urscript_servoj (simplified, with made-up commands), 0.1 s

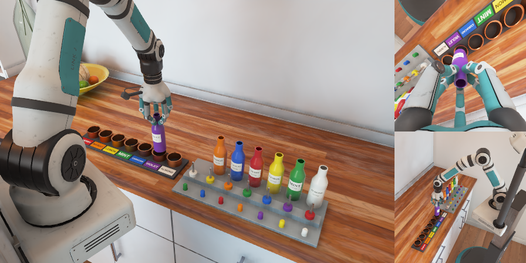R joints -31 29 108 0 43 12, 495 268 184, 0 0 -100, 94 33 0, 19, tips 0 -17 145, 17 -5 146, 11 15 145, -10 14 145, -16 -5 145. Torso joints 861. Base. Camera -40 -514 774, 56 60 -57, 73 -69 -1
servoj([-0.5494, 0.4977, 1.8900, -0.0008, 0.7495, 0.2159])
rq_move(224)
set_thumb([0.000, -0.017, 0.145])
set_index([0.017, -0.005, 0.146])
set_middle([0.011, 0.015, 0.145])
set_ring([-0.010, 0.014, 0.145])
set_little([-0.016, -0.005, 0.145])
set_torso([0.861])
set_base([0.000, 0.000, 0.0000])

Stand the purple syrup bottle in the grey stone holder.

servoj([-0.5526, 0.5027, 1.8909, 0.0060, 0.7428, 0.2145])
rq_move(248)
set_thumb([0.000, -0.003, 0.137])
set_index([-0.005, 0.001, 0.132])
set_middle([-0.002, -0.003, 0.132])
set_ring([0.004, -0.001, 0.132])
set_little([0.004, 0.002, 0.132])
set_base([0.000, 0.000, 0.0002])
